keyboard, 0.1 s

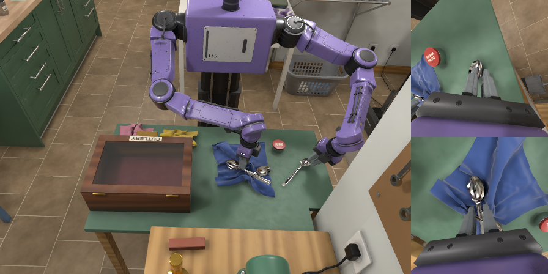R 182 877 679, 0 100 1, 46 0 89, 19. L 465 891 713, -23 93 30, 76 36 -54, 14. Base. Camera 931, 3 73 68, 100 -4 0

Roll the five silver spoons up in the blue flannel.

R> f3 L> d1 r3
